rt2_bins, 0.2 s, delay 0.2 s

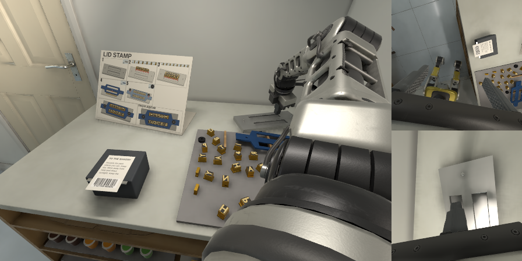R 189 -828 905, 3 -36 -93, -74 61 -26, 0. L 402 -42 1276, 0 0 -100, 0 -100 0, 110. Base. Head -55 35. Camera 91 -72 1278, 47 -67 -58, -82 -58 0

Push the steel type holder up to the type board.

0 120 121 127 125 131 128 255 128 128 128 128 128 128 0 128 128 128 128 128
